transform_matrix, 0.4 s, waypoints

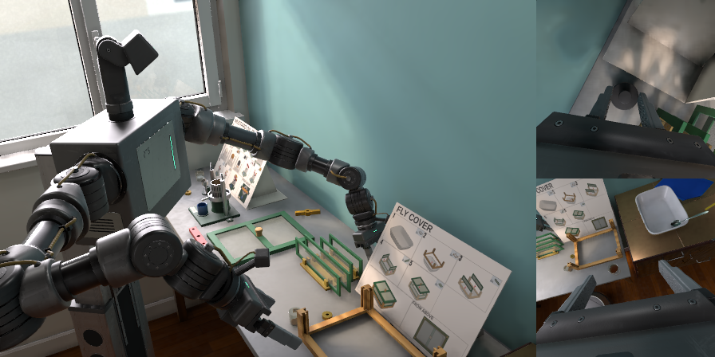R 524 -413 384, 55 38 -74, 57 -82 0, 110. L 674 317 37, 33 -24 -92, -59 -81 0, 44. Base. Camera 720 -1142 1002, -24 88 -41, 97 23 -7
right matrix: 0.613 0.570 0.547 0.524 0.422 -0.822 0.383 -0.413 0.668 -0.004 -0.744 0.384; gripper: 0.110
left matrix: 0.737 -0.592 0.325 0.674 -0.542 -0.806 -0.238 0.317 0.403 -0.001 -0.915 0.037; gripper: 0.044
base: 0.000 0.000 0.000

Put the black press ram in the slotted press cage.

right matrix: 0.614 0.570 0.547 0.524 0.422 -0.822 0.383 -0.413 0.668 -0.004 -0.745 0.383
left matrix: 0.737 -0.592 0.326 0.674 -0.542 -0.806 -0.238 0.317 0.403 -0.001 -0.915 0.037; gripper: 0.012
